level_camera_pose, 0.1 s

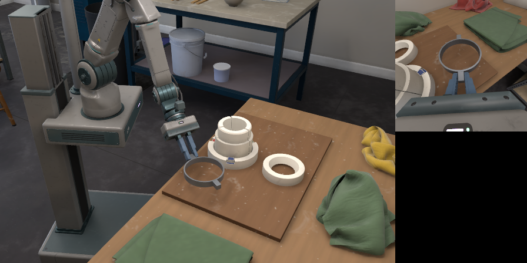R -14 735 996, 38 64 -66, -86 0 -50, 15. Base. Camera 1615, 0 54 84, 100 -1 0
R496684499538564434414500450015 B500500500

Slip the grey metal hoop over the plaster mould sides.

R497679499539564434414500449000
